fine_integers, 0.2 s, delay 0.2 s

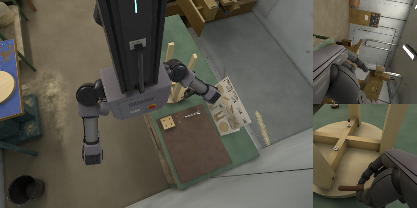R 151 -478 941, -11 53 -84, 95 -19 -25, 3, tips 14 34 124, 22 60 125, 5 45 63, -12 43 56, -28 40 51. L 270 111 1361, 42 -67 61, -89 -16 43, 40, tips 15 -9 125, 24 -84 126, 5 -43 74, -11 -40 66, -27 -37 59. Base. Camera -419 89 2409, 36 -18 -92, -33 -94 5
15146,-47843,94053,-20680,-15767,-3330,323,1444,3435,12426,2162,6031,12544,500,4485,6271,-1176,4273,5577,-2769,3995,5131,26978,11097,136109,9776,-2167,14352,3988,1468,-881,12497,2384,-8393,12591,500,-4344,7389,-1129,-3989,6600,-2695,-3718,5948,0,0,0

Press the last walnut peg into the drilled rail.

16953,-45787,91420,-21972,-14053,-4148,0,1783,4828,12007,2063,4641,12043,500,4487,6263,-1161,4236,5609,-2748,4003,5124,26973,11138,136109,9780,-2171,14351,4013,1478,-894,12499,2352,-8403,12587,500,-4350,7386,-1152,-3990,6531,-2697,-3717,5956,-6,-1,-1
